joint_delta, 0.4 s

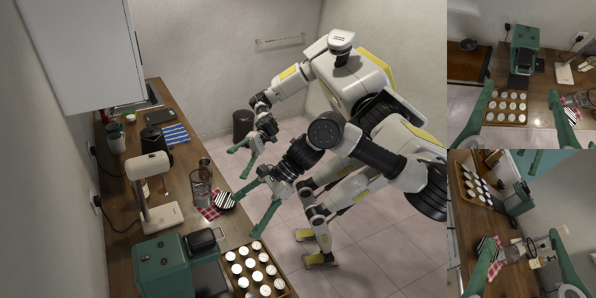R joints 84 7 -81 106 11 -46 -21, 581 226 190, 64 75 -17, 37 -10 92, 124. L joints 157 80 -103 117 -81 -16 -40, 594 559 285, 63 16 -76, 27 -96 2, 124. Torso joints 386. Camera 673 1064 916, -3 -79 -61, -100 6 -2

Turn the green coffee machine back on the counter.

done
